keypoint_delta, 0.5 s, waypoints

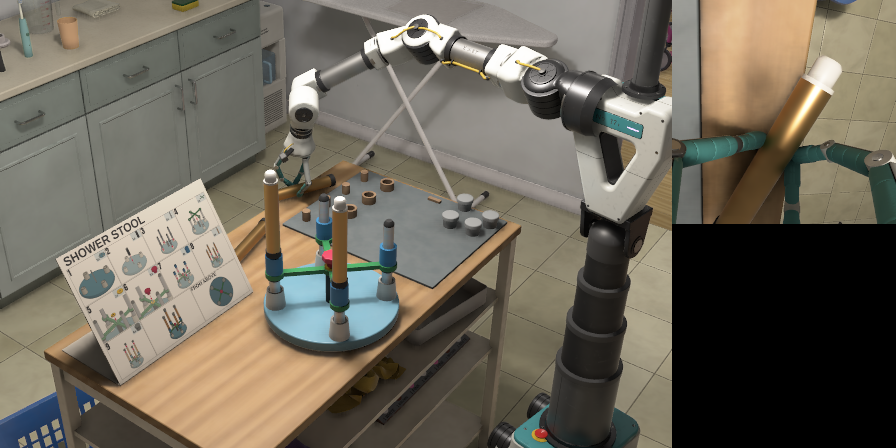R -112 1361 2326, -11 97 22, -48 -24 84, 20, tips 0 -25 198, 3 12 194, -4 12 194. Base. Camera 1383, 0 54 84, 100 0 0

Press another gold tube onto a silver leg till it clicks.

R500467493510506466498498518t500544481i467471477m534472477 B500500500
